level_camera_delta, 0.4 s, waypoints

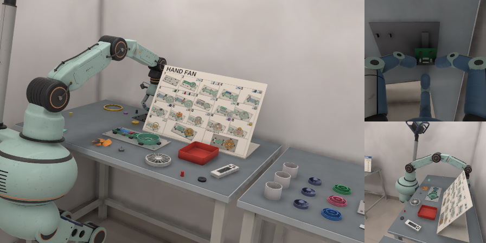R -96 608 2041, 0 100 0, 92 0 39, 32, tips 0 -25 132, 22 14 132, -18 11 131. Base. Camera 646, 3 30 95, 100 -9 0

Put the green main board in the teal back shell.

R408485390500495501497t500502499i499497499m500500500 B500500500
